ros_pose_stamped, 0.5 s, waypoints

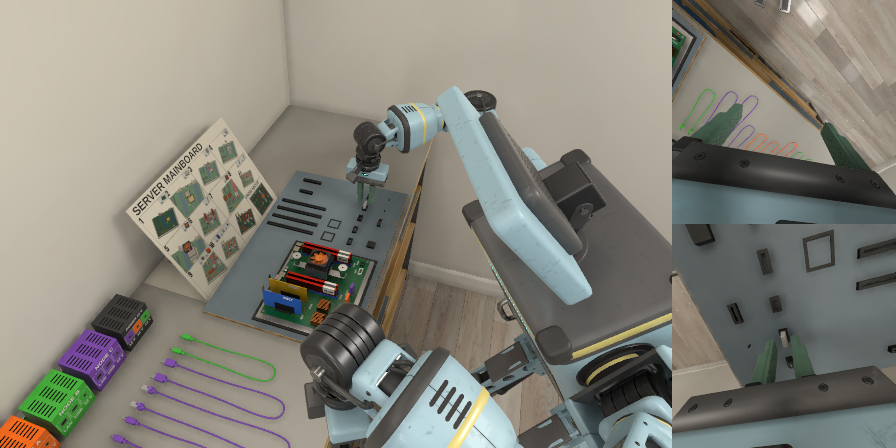R 302 -549 51, 0 0 -100, 87 -50 0, 21. L 526 199 299, 0 0 -100, 0 100 0, 110. Base. Camera 585 462 947, -14 -71 -69, -98 18 0
right_pose: {position: {x: 0.3017, y: -0.5494, z: 0.0513}, orientation: {x: 0.865, y: 0.501, z: 0.001, w: 0.000}}
right_gripper: {position: 0.0207}
left_pose: {position: {x: 0.5257, y: 0.1995, z: 0.2994}, orientation: {x: 0.000, y: -1.000, z: 0.000, w: 0.000}}
left_gripper: {position: 0.1100}
base: {forward: 0.0000, left: 0.0000, turn_left: 0.000}

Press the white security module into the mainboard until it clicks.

right_pose: {position: {x: 0.3025, y: -0.5495, z: 0.0339}, orientation: {x: 0.866, y: 0.501, z: 0.001, w: 0.001}}
left_pose: {position: {x: 0.5255, y: 0.1995, z: 0.2997}, orientation: {x: 0.000, y: -1.000, z: 0.000, w: 0.000}}
base: {forward: -0.0001, left: -0.0001, turn_left: 0.000}
